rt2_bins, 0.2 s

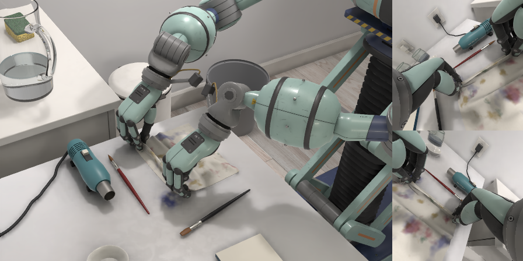R 687 -139 18, -1 1 -100, 99 16 -1, 0, tips 16 41 125, 22 52 126, 3 48 125, -13 47 122. L 678 20 19, 0 0 -100, -100 -2 0, 0, tips 19 -49 121, 23 -59 126, 4 -44 121, -12 -48 121. Camera 1090 647 786, -44 -63 -64, -84 54 5

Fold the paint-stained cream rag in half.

0 128 128 127 128 128 128 255 128 128 128 128 128 128 128 128 128 128 128 128 128 128 127 128 128 128 255 128 128 128 128 128 128 128 128 128 128 128 128
